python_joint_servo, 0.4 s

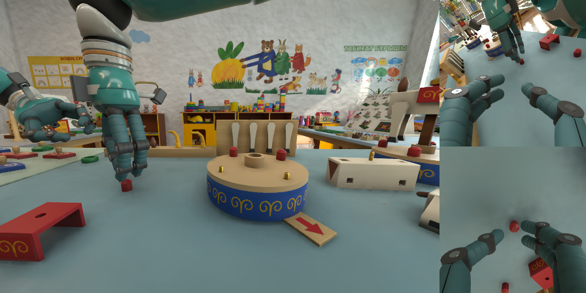R joints 138 11 -86 76 104 -81 -144, 405 195 41, 0 0 -100, -54 -84 0, 23, tips 0 -21 145, 12 19 147, -12 19 147. L joints 120 91 -120 69 0 97 116, 471 353 91, -24 -90 -35, -80 39 -46, 23, tips 0 21 146, 12 -19 147, -12 -19 147. Torso joints 298. Base. Head 6 12. Camera 178 10 127, 97 11 -21, 11 -99 0
right.servo_j([2.402, 0.188, -1.509, 1.333, 1.818, -1.412, -2.511])
right.gripper.move(0.023)
right.move_thumb(0.000, -0.021, 0.145)
right.move_index(0.012, 0.019, 0.147)
right.move_middle(-0.012, 0.019, 0.147)
left.servo_j([2.095, 1.588, -2.090, 1.211, -0.005, 1.698, 2.026])
left.gripper.move(0.023)
left.move_thumb(0.000, 0.021, 0.146)
left.move_index(0.012, -0.019, 0.147)
left.move_middle(-0.012, -0.019, 0.147)
torso.move(0.298)
base.move(0.000, 0.000, 0.000)
head.move(0.111, 0.209)

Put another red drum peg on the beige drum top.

right.servo_j([2.366, 0.177, -1.528, 1.337, 1.786, -1.387, -2.504])
right.gripper.move(0.017)
right.move_thumb(0.000, -0.018, 0.145)
right.move_index(0.012, 0.016, 0.147)
right.move_middle(-0.012, 0.015, 0.147)
